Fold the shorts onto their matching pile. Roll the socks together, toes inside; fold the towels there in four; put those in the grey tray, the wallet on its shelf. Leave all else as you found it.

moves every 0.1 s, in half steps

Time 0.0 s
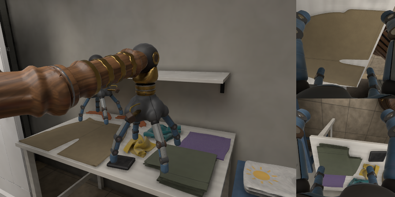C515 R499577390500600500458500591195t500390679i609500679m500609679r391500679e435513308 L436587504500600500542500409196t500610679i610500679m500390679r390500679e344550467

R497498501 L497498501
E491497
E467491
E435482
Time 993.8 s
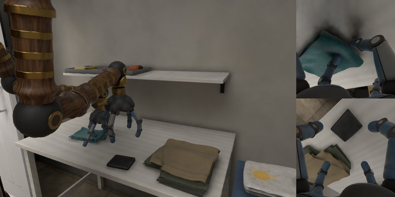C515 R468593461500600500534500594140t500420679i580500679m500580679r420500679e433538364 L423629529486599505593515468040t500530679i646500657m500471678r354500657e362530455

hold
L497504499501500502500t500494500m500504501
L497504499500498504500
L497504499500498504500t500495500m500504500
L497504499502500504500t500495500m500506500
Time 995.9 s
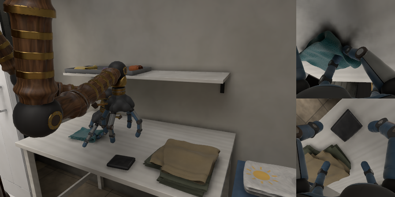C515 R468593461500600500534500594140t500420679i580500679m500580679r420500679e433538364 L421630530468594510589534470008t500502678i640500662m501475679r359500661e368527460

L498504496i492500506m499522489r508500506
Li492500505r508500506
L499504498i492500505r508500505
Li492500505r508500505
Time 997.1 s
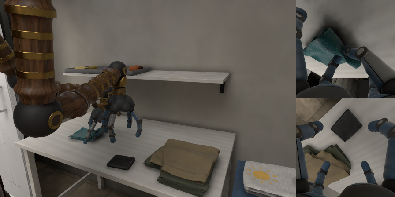C515 R468593461500600500534500594140t500420679i580500679m500580679r420500679e433538364 L419623531467594511589535469007t500503678i616500677m500477678r383500677e366528458

L485434501502500504500
L483436502502504504500
L479436502503506505500
L475436504501508506500
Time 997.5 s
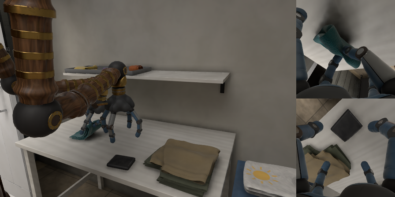C515 R468593461500600500534500594140t500420679i580500679m500580679r420500679e433538364 L416611531466593513588536468007t500503678i616500677m500477679r385500677e361531454

L475438504500508504500
L472440503500508504500
L471440504502508504500
L469440505502508504500
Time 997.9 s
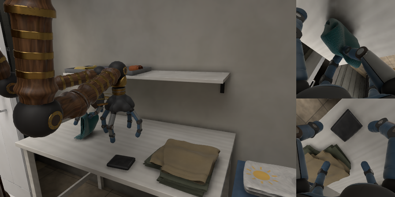C515 R468593461500600500534500594140t500420679i580500679m500580679r420500679e433538364 L410597533465592516585538463007t500503678i616500677m500477679r385500677e357533450

L471440504500508504500e485502501
L471438504500508504500
L471438504500508504500
L473442505502510504500
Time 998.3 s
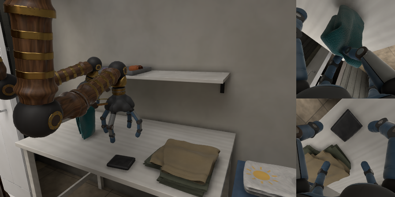C515 R468593461500600500534500594140t500420679i580500679m500580679r420500679e433538364 L403582534465592519581540457007t500503678i616500677m499476679r385500677e354534448

L479444507504516503500
L482446505505518502500
L486450503507522501500
L486456503508524498500
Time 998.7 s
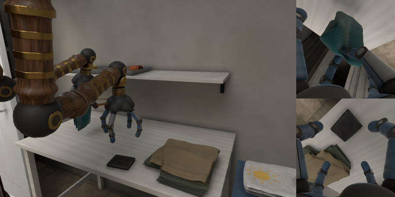C515 R468593461500600500534500594140t500420679i580500679m500580679r420500679e433538364 L399571536468591528574542447007t500502678i616500677m499477679r385500677e352535444

L488458504507522496500
L488460504507522496500
L488462504508524498500
L488464504508524498500
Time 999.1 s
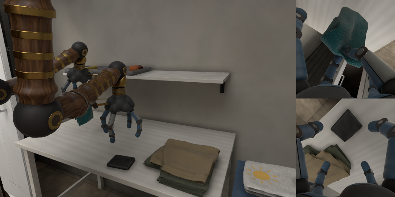C515 R468593461500600500534500594140t500420679i580500679m500580679r420500679e433538364 L397562538477590537564543437006t500502678i616500677m498477679r385500677e350537437

L490462503508524498500
L492472502506518499500
L496486500
hold
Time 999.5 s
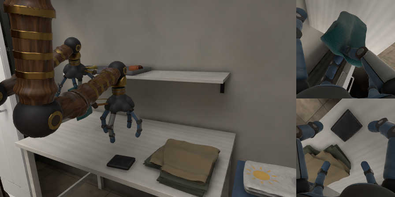C515 R468593461500600500534500594140t500420679i580500679m500580679r420500679e433538364 L395556539484589543556544430006t500502678i616500677m497477679r385500677e349538433

hold
hold
hold
L500498496
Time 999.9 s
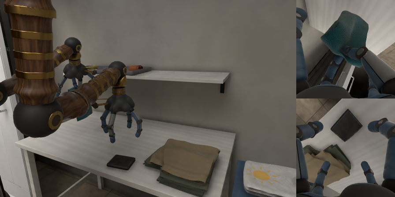C515 R468593461500600500534500594140t500420679i580500679m500580679r420500679e433538364 L395556539483589543556545431006t500502678i616500677m497477679r385500677e349538433

L502498495
hold
hold
hold
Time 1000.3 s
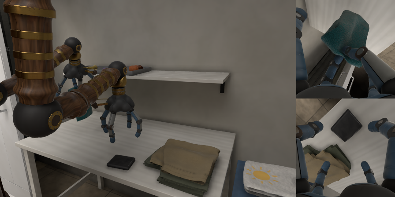C515 R468593461500600500534500594140t500420679i580500679m500580679r420500679e433538364 L395556539483588543556545431006t500502678i616500677m497477679r385500677e349538433

hold
hold
hold
hold
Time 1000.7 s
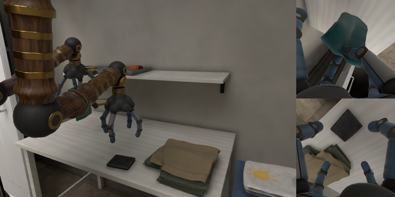C515 R468593461500600500534500594140t500420679i580500679m500580679r420500679e433538364 L395556539483588543556545431006t500502678i616500677m497477679r385500677e349538433

hold
hold
hold
L498480501504512498500
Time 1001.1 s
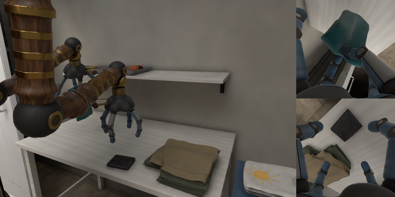C515 R468593461500600500534500594140t500420679i580500679m500580679r420500679e433538364 L395556539483589543557545431006t500502678i616500677m497477679r385500677e349538433

L496462505505522497500
L491458505507524496500
L491460505507524496500
L491460505507524496500
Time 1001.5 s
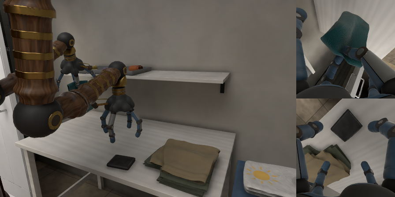C515 R468593461500600500534500594140t500420679i580500679m500580679r420500679e433538364 L394548540494587549545547424006t500502678i616500677m496477678r385500677e349538430

L491458505507524496500
L494456505507524496500
L494454505507524496500
L492450506508524498500
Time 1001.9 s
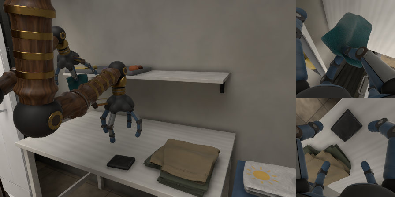C515 R468593461500600500534500594140t500420679i580500679m500580679r420500679e433538364 L394540542505584553533549419006t500502678i616500677m496477678r385500677e348539429

L492446506508522503500
L493442508507522505500
L494438510508520507500m505520489
L496434509509520509500
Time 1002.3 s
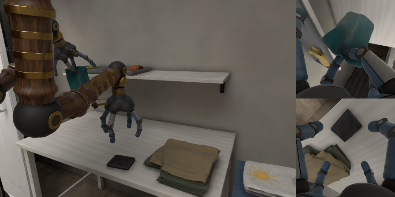C515 R468593461500600500534500594140t500420679i580500679m500580679r420500679e433538364 L392526545513581557515556418006t500502678i616500677m495477678r385500677e346538435

L497434508508518507500e484486556
L498434513508518507500
L498434513506518508500
L500434513506518508500
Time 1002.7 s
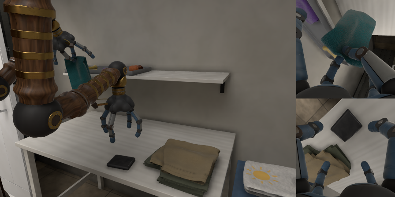C515 R468593461500600500534500594140t500420679i580500679m500580679r420500679e433538364 L391512548516578560500561421005t500502677i616500677m494477678r385500677e343534447

L501434515508518507500
L501436515508518507500
L502436517508518507500
L503436519509520509500
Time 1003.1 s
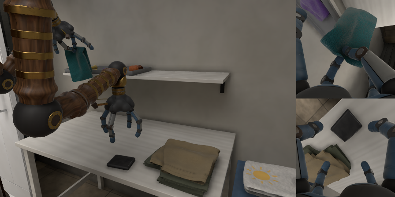C515 R468593461500600500534500594140t500420679i580500679m500580679r420500679e433538364 L392498552520576562486565425005t500502677i616500677m494477678r385500677e340529461

L507438521507520510500
L509442527505518506500
L512446532503514501500e487458566
L514450536502510499500
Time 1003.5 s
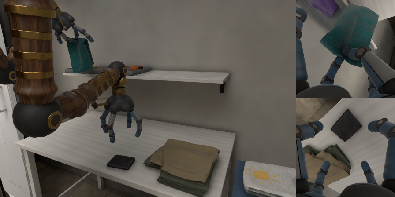C515 R468593461500600500534500594140t500420679i580500679m500580679r420500679e433538364 L394485559525575562473567431005t500502677i616500677m493477678r385500677e338521476

L516452539502508499500
L520456543500508500500
L522460547500508500500
L525466548502508499500
